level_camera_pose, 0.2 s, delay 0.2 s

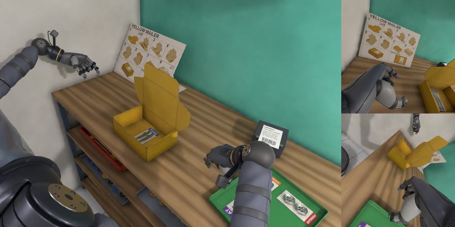R 185 596 469, 16 98 13, -61 0 79, 42, tips 15 7 124, 15 86 125, 6 44 74, -10 40 66, -21 39 59. L -328 513 931, 67 55 -50, -54 -10 -84, 38, tips 15 -11 124, 15 -83 126, 6 -44 74, -10 -40 66, -21 -39 60. Base. Camera 1501, 4 61 79, 100 -6 0
R546649367516598513439500579042t500500500i500500500m500500500r500500500l500500500 L418628483567555450446490416038t500500500i500500500m500500500r500500500l500500500 B500500500

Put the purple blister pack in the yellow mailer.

R567653355520597515440500580042t500499500 Lr500501500
